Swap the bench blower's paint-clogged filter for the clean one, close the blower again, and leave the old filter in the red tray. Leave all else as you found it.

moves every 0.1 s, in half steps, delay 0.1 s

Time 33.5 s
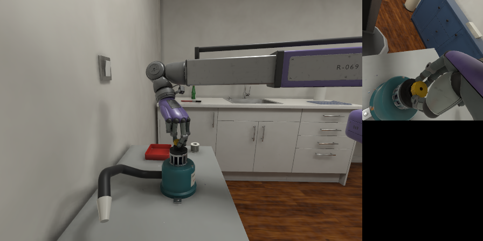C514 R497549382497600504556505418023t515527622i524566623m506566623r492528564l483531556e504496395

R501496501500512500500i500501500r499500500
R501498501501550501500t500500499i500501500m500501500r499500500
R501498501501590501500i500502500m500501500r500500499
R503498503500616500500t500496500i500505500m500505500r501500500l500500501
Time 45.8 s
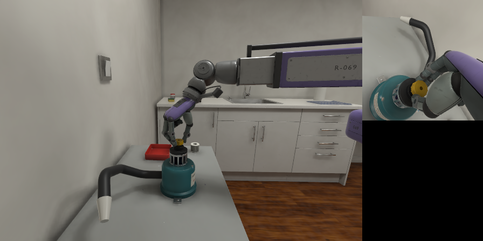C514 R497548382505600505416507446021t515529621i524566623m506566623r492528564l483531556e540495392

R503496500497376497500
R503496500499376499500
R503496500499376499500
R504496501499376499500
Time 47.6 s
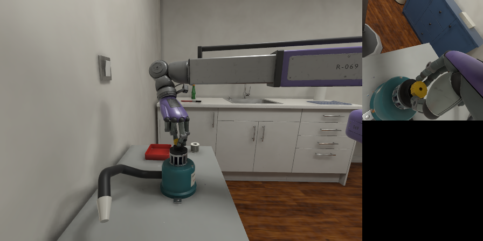C514 R497548382498600505539506408027t515526622i524568623m506568623r493528565l483531556e508496398

R503498500500620503500i500502500l500500501
R501498501500620503500r499501505l499501505
R501500501500620503500m500501500r499501506l500500505
R501498501500620503500r499503510l500501509
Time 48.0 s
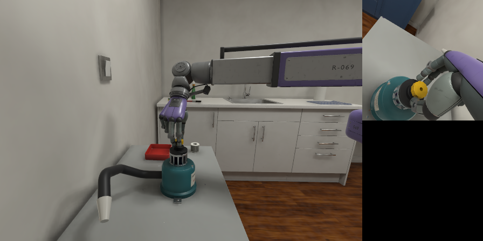C514 R497548382503600505453506412032t515523622i524571623m506571623r492528567l482531559e532496398

R501498501501620501500i500501500r499502508l500501507
R501498501501622501500l500501508
R501498501501620501500r500501503
R501498501502620504500
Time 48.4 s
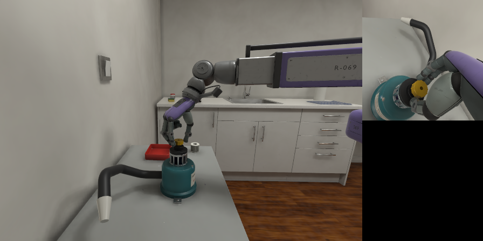C514 R497548383507600501404507473033t515523622i524572623m506572623r491531577l482532568e545495385

R500498500503620503500l500501502
R500498500503620503500
R500496500503620503500
R501496501503620503500l500500501
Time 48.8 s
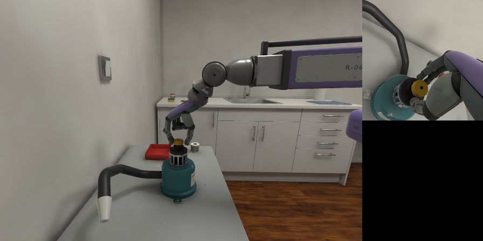C514 R497549382506600497409507542034t515523622i524572623m506572623r492531578l482532570e546496373

R500496503503598500500
R500496503503554500500
hold
hold
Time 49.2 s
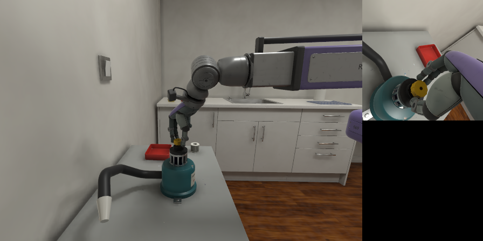C514 R497548382503600495451506587034t515523622i524572623m506572623r492531578l482532570e538496362

hold
Rt500502500m500498500
Rt500505500i500497500m500495500
Rm500495500
Rt500504500m500495500
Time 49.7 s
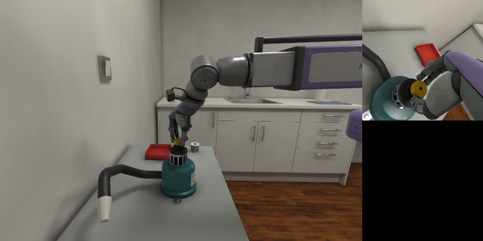C514 R497548382503600495452505588029t515526622i524571623m506569623r492531578l482532570e538496362

Rt500499500i500497500m500495500
Ri500497500m500497500
Rm500500499
Ri500497500m500500499
Rt501506499i499499500m500495499
Rt502515496i499495499m500491497r500499496l501500497
R501500501500492500500t502517495i499493499m500490497l501499496
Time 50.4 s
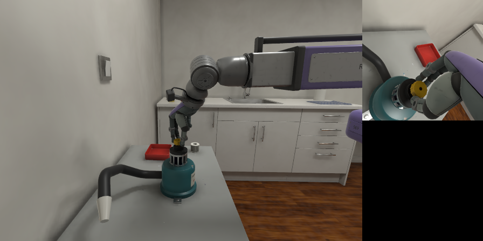C514 R497548383503600496452505588024t515527622i524567623m506565623r492531578l482532570e538496362

R500500500500454500500i499493498r500499496l502499496
R501498499499410499500t501516495i499492499m499490497r500499496l502499496
R501498499497384500500t501517494i499492498m499489496r500499496l501500496
R501498499499376501500t501519494i499490498m499487496r500499496l501499496
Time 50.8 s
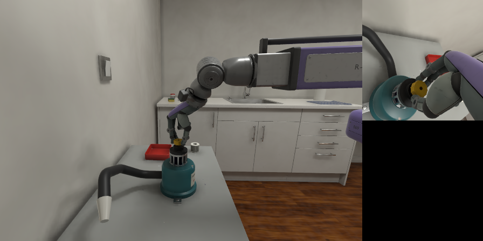C514 R497548382506600497417506555022t516529621i524567623m506565623r492530573l484531564e544495370

R501498499499374501500t501520493i498489497m500486495r500499496l501499496
R503496500499374501500r500499496l501500496
R503496500497376500500m500486494r500499496l500500497
R503496500497374500500r500499496
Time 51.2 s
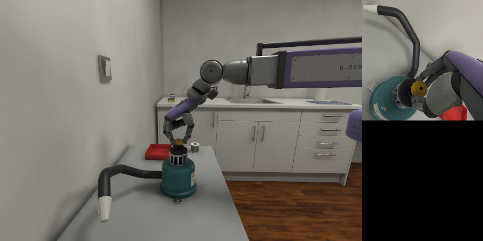C514 R497548382506600502403506476021t516529622i523567623m505565623r492529569l484530559e545495386

R501496499497374500500r500500496l500500498
R503496500497374500500
R503494500497376500500
R503494500497374497500t500521492r500500497
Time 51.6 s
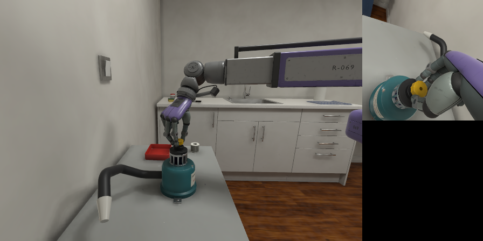C514 R497548382502600505444506417021t516529622i523566623m505564623r492529566l483530557e535495396

R503494500499374499500
R504494501500382497500
R504496501500420497500
R503498500
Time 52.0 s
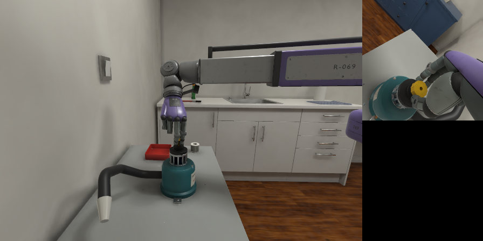C514 R497548382498600505521506402021t515529622i523566623m505564623r492528564l483530556e515495400

hold
hold
hold
R503480506500502500500
R506466514500506500500t499521492
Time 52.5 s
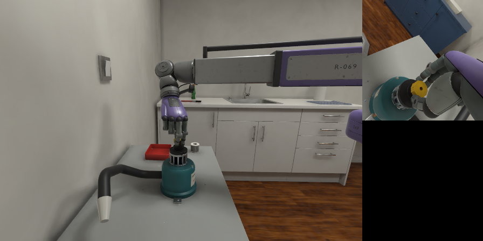C514 R497547382499600505528505404021t515529622i523566623m505564623r492528564l483530556e511495399

R514478546500510500500
R522506579500514500500
R527534600500516500500
R528550604500518500500
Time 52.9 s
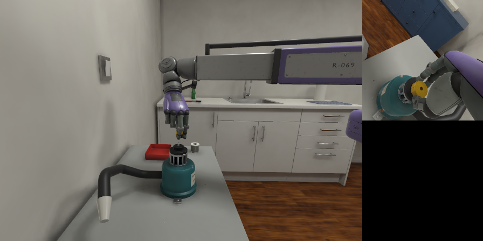C514 R499545390499600505522505403021t513529622i523566623m505564623r492528564l483530556e514493406

R528564601500518500500
R526574591500516500500
R522586579501516501500
R517596563503518500500
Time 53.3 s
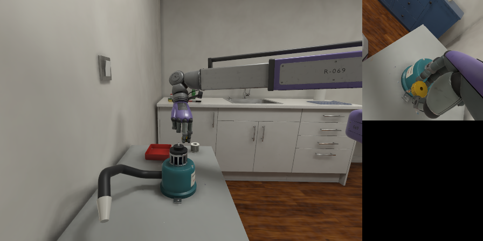C514 R505559411500600504509504401021t513529622i523566623m505564623r492528564l483530556e522507427

R514604546503516500500
R509602528500514500500
R506582514500510500500
R503558506501508501500
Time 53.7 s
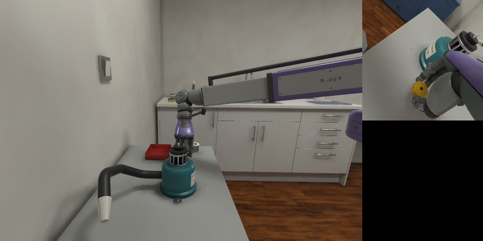C514 R506577419500600505500505400021t513529622i523566623m505564623r492528564l483530556e524520433

R503538500
R503526500
R503512500500500500500t502520492i499491498
R501504501
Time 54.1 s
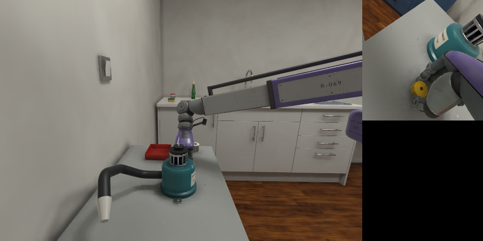C514 R507587420500600505496505400021t513529622i523566622m505564623r492528564l483530556e525529433

hold
hold
Rt501511497i499496499m501493497r500500499
Rt500500501i499500500m499500500r500500501
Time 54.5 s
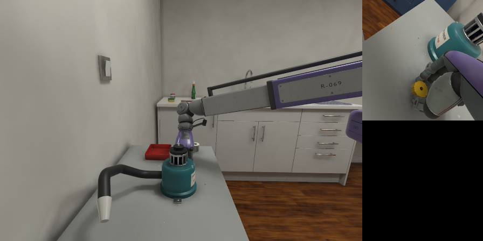C514 R507587420500600505496505400021t513529621i524565623m505564623r492528564l483530556e525529433

Rt500499500i500501500m500501500r499500500
Ri500501500r500500499
Rt500500499i500501500m500502500r500500499
R501496499i500502500
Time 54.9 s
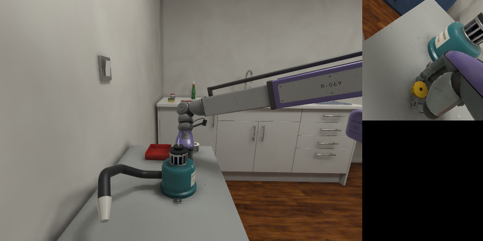C514 R507587420500600505496505400025t514526622i524567623m505565622r492528565l483530556e525529433

R501482499t500496499i500505500m500507500r500500501l500500501
R501462499500500503500t501492500i500509500m501513500r499501506l500500506
R501434499500502508500t501490500i500512500m501513500l500499507
R503414494499502513500t501489500i500513500m501512500l499501509
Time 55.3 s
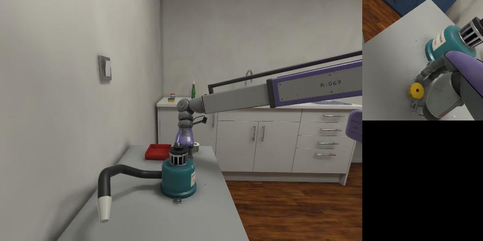C514 R507582420499600505496505400038t514521621i524573623m505574623r492529568l483530559e526526433

R501400487499504516500t501489500i500513500m501510500r500501503l500501505
R499398477499504518500t501489500i500512499m500511500r500501503l500501504
R496400466501504523500t500489501i500511499m500511500r500501503
R493404455499504524500t500490500i500510498m500510500r500501503l500501502
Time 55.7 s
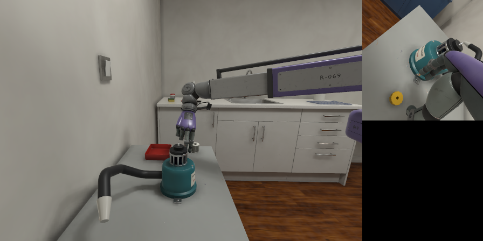C514 R506561416486599505492504400069t515506622i524591622m506589623r492530574l482531566e533507429

R488412437499504524500t500493500i500505499r500501503l500501502
R485424420499504527500r499501503l500501502
R480440404499504527500l500501504
R480454399499504524500l500501503
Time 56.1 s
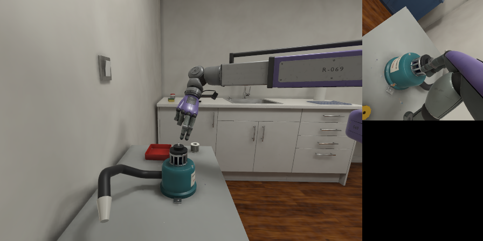C514 R503547404471596506489503401081t515500622i524596621m506595623r491531577l482532568e538497420

R479466400499504521500
R482478409498502520500
R487498435499502518500
R493516463499502516500
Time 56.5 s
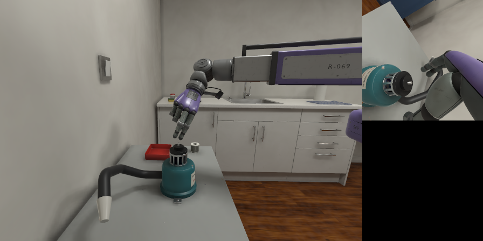C514 R498541385459591507487501401081t515499622i524596621m506596623r491532579l482532570e542493403

R498516487
R501508499
hold
hold
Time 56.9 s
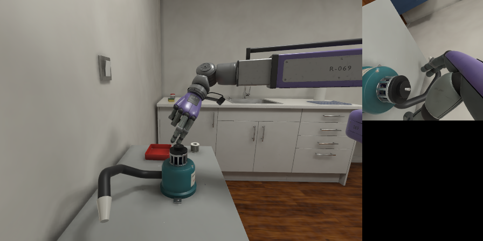C514 R497544382454589507486500401081t515499622i524596621m506596623r491532579l482532570e545496398

hold
R501514501t500503500i500491502m500496500
R501534501t500505500m500495500
R501556501m500495500
R503564500t500504500m500495500
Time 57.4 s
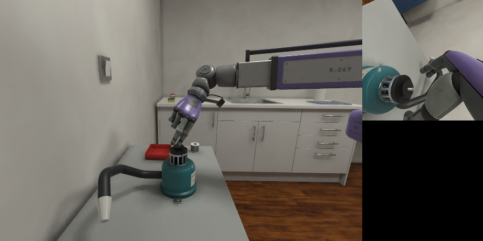C514 R497547382454589507486500401074t515502622i524590623m506593623r491532579l482532570e544499399

R501556501t500504500m500496500
R501542501
R501522501
R503508500t500509500i500495500m500495500r501499497l501500499
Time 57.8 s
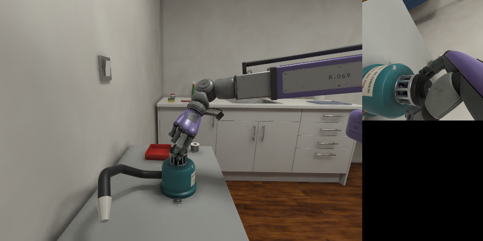C514 R497558382454589507486500401066t515507622i524587623m506588623r491532579l482532570e544508399

Rt500501500i500500499m500499500r500500499l500500501
Rt500507500i500498500m500496500r500499498l501500500
Rt500497500i500503500m500502500r500500501l500500501
Rt499500500i500497500m500497500r500499500
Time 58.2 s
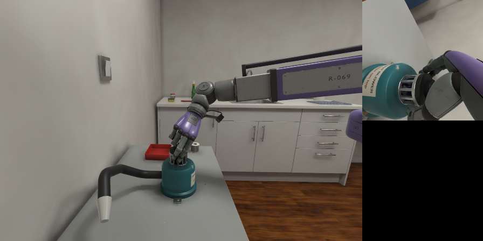C514 R497559382454589507486500401058t515512622i524585623m506585623r491531578l482532570e544509399

Rt500501500i500496500m500495500r500500499
Rt500503500i500497500m500495500r500500499
Rt500504500i500496500m500495500
Rt500499500i500496500m501500500
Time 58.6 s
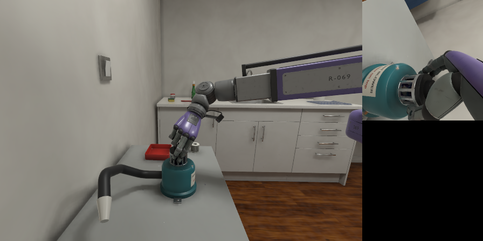C514 R497559382454589507486500401055t515512622i524582623m506581623r491531578l482532570e544509399

Rm500501500
Rt500505500i499500500m500498500
Rt501513498i499498500m500494499r500499496l501500498
Rt501520497i499494500m500490498l501499496
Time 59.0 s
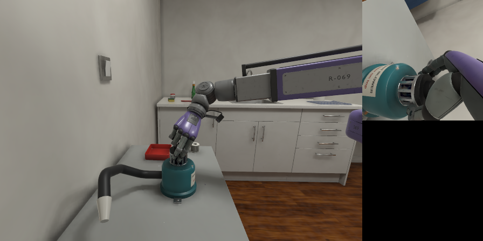C514 R497559382454589507486500401053t515513622i523581623m506581623r491531578l482532569e544509399

Ri500492500m500490498r500499496l502499496
R501488501t501518497i500490500m500489498r500499496l502499496
R501472501r500499496l502500496
R501448501r500499496l501499496
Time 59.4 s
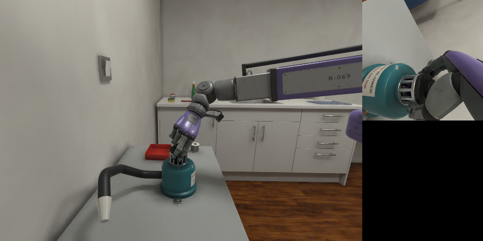C514 R497557382454589507486500401051t515514622i524581623m506580623r491530573l484531564e544507399

R501426501r500499496l501499496
R503412494500498500500r500499496l500500497
R504410487500494500500
R509442464499490501500r500499496l500501498
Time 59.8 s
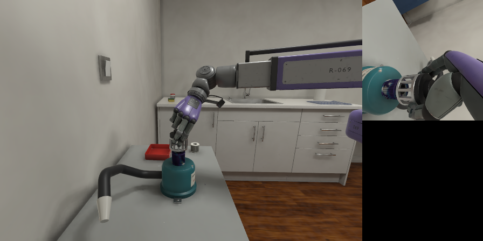C514 R498542381454589506487501401051t515514622i524580623m507580623r492529569l484530559e544495398

R514494436499488501500
R519538413500488500500r500500496l500501498
R522560405500488500500
R522566407500488500500
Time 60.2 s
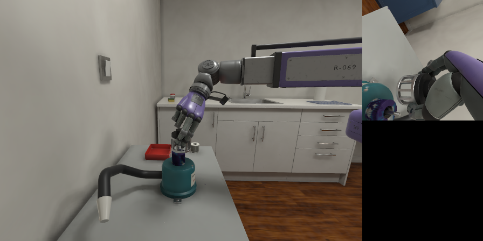C514 R500544369454589503494501400051t515514622i524580623m507580623r492528566l483531557e545495391

R520570412499488501500r500500497
R519576419497488500500
R518586429499488499500
R514592442500486500500
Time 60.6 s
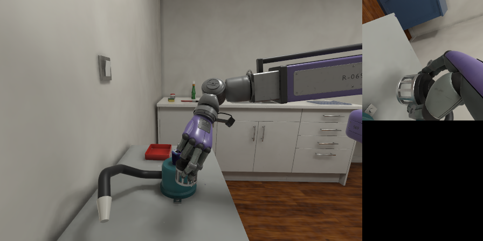C514 R504561350454589499503500400051t515514622i524580623m507580623r492528565l483531556e547510375

R512594459500486500500
R508580477499488501500
R504562490
R503542497499496499500
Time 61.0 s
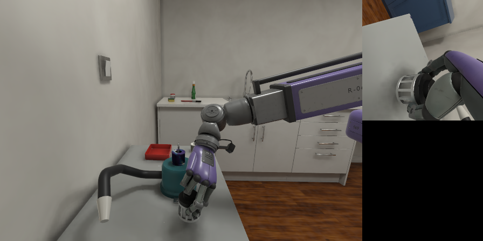C514 R505576344453588495510500401051t515514622i524580623m507580623r492528565l483531556e546521371

R501528501
R501518501
hold
hold
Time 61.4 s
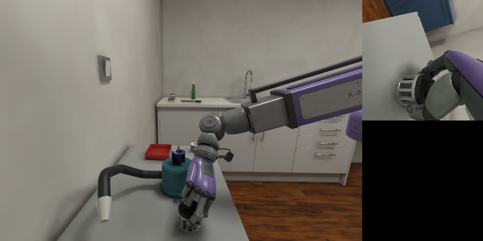C514 R505582343454589494512500401051t515514622i524580623m507580623r492528565l483531556e545527371

hold
Rt502514498i499494500m500492499
Rt501505500i500498500m500497500r500500499
Rt500499500i500501500m500501500r500500499
Rr499500500
Rt500499500i500501500m500501500r499500500
R501496501t500499500i500501500m500501500r500500499
R501482501t500497500i500503500m500503500r501500500l500500501
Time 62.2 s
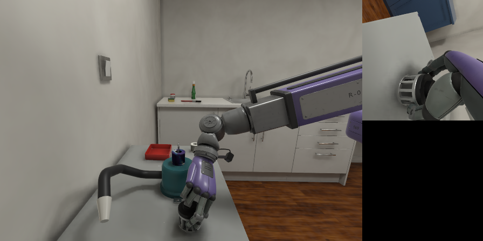C514 R505582343454589495512500401055t514512622i524582623m507582623r491528565l483531556e545527371

R501464501t500492499i500508499m500508499r500500503l500499504
R500440503501502501500t500494500m500507500r500500505l500499507
R502422504501504501500r499502509l500500506
R499408513500508503500l500501509
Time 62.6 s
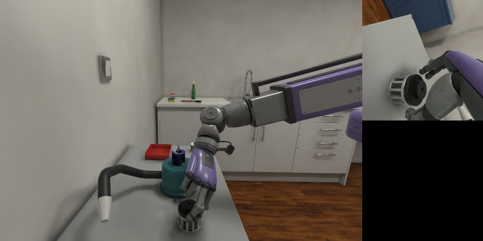C514 R505574344454589495511500401069t514505622i524589623m507589623r492528569l483530561e546523371

R496406524499510501500i499500500r500501503
R493410545499514501500r500501503l500501506
R488418563500514503500r500501503l500501502
R485430580500514503500t501500500l500501502
